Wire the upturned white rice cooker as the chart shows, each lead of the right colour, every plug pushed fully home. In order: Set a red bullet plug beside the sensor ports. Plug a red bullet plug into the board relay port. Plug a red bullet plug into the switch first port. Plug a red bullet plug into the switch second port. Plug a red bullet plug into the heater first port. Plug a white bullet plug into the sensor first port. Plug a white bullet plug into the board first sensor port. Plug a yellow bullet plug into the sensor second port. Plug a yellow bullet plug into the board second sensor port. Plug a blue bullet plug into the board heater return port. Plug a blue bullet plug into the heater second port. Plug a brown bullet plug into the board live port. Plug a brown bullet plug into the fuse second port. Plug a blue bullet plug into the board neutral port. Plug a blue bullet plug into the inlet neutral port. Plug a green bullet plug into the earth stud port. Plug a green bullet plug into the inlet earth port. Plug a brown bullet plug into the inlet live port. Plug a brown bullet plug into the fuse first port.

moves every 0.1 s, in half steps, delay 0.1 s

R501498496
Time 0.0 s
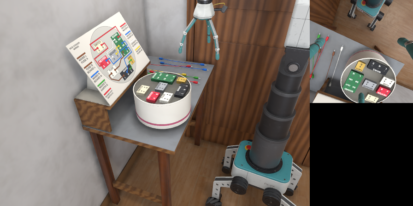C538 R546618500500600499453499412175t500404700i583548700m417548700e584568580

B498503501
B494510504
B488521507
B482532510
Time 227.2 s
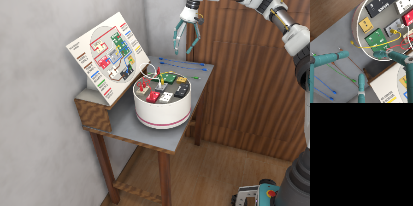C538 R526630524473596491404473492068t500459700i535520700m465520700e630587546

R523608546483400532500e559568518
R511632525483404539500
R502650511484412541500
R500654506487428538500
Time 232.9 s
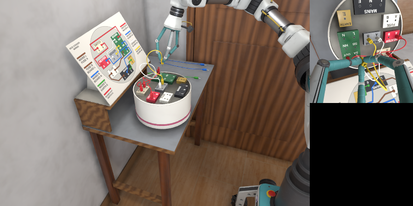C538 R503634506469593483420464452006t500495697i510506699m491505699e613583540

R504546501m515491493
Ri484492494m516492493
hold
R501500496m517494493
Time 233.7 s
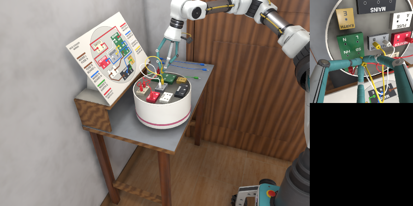C538 R503644507468593483420464453004t500496697i510504698m490504698e614586542

R501502496501500503500
R502506494
R504510495
R504512495502500501500i483495494m517495494
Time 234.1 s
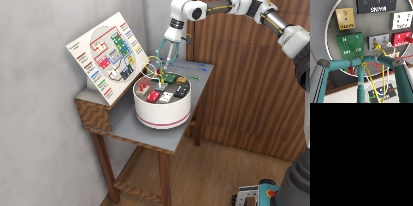C538 R503645507468593484420464453004t500496697i510504698m490504698e614587542

R503514497
R501512498
R501512498t500506498m518495493
R501512496
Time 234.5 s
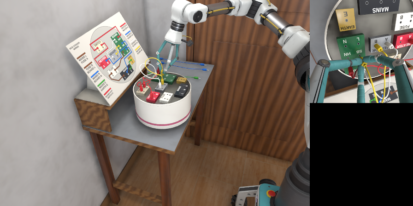C538 R503647506467593484420464452004t500496697i510505698m490504699e615588542

R503510497
R503508497i482495493
R501508496
hold
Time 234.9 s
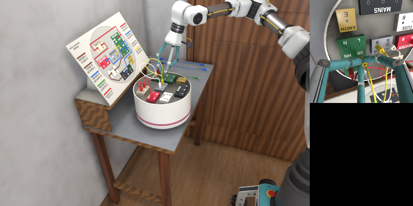C538 R503649506467593484420464452004t500496697i510505698m490505699e615589542

hold
Rt500505498
Rm519495493
hold
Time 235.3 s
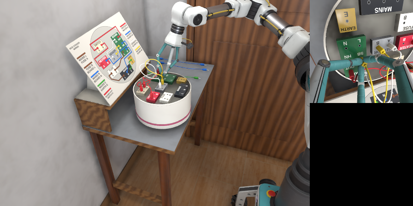C538 R503650506467593484420464452004t500496697i510505698m490505699e615589543

Rm518495493
Rt500502499i491497497m509497497
Rt500499500i499500500m500499500
Ri501500500m499500500
Rt500498500i501501500m499501500
R501498496t500498500i502501500m499501500
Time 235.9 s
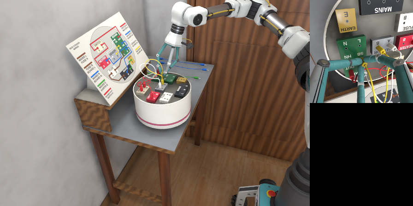C538 R503650506467593484420464452007t500495697i511506699m489505699e615589543

Rt500497500i502502500m498502500
Rt500497500i503502500m497502500
Ri501500500m498502500
Rt500495501i500501500
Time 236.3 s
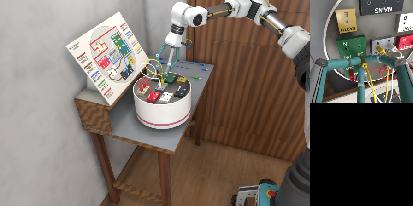C538 R503650506467593484420464452013t500492697i514507699m486507699e614589543

Rt500494502
Rt500494502i500501500
Rt500496501
R501494498i501500501
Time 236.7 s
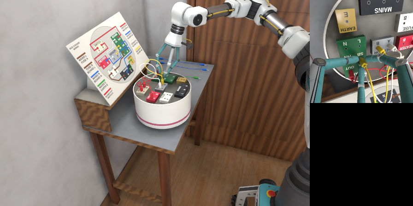C538 R503650506467593484420464452019t500485699i514508699m485508699e614589543

R501486498501500498500
R499478497503500492500
R497472495504498487500t500499501
R494472494506498481500i499500499
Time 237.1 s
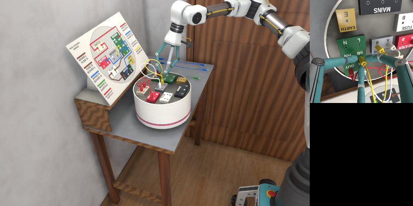C538 R503648506469594485419466452021t500483699i515508700m485508699e614588542

R491480490508498477500t500508498i489494496m510494497
R491488490507498479500t500503500i498499500m501500500
Rt500504500i498499501m503499501
R497498497t500502501i500500502m501500502
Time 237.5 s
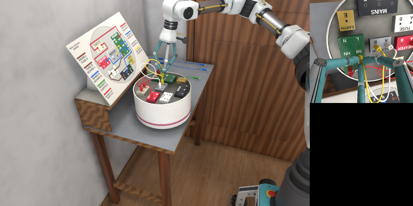C538 R502646505481597488417477450011t500487699i510506698m490506698e605584537

R501500498t500504500i497498500
R501504498t500504500i496498500m504497500e498498499
R501510498t500505500i496498500m505497500
R503516499t500504500i501500500m501500500
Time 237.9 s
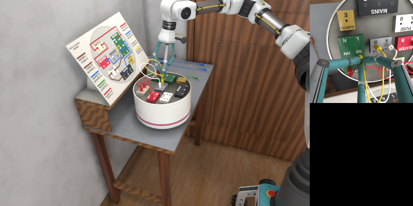C538 R502646506482598488416478450005t500492699i508504699m492504700e603583536

R503520497t500506497i491495496m510494495
R503524497t500506497i489494495m511493495
Rt500506498i489493496
R503518497t500506499i488493496m513492496
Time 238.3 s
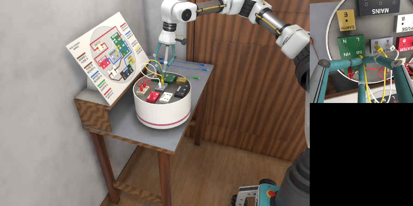C538 R502648506481598488416478450003t500496698i508504699m492505699e604583537

Rt500507498i486492495m514491495
Rt500508497i485491494m515490494
R501512496501500498500t500509497i483491493m517489493
R501510496t500507498i485492494m515490494
R501504496t500501499i492496496m508494496
R501498496t500493501i501501499m499499499
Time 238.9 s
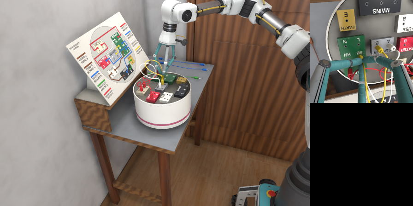C538 R502648506481598489416478450002t500496698i508505700m492506700e604584537

R503492497t500485502i508505500m491504500
R506486496t500483502i510506500m490505500
R504480495i507504501
R503480497t500498500m498501500
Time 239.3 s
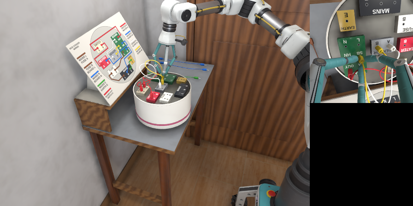C538 R502648506482598489416479450017t500485699i513507699m487507699e604584536

Rt500502500
Ri499500500
hold
hold
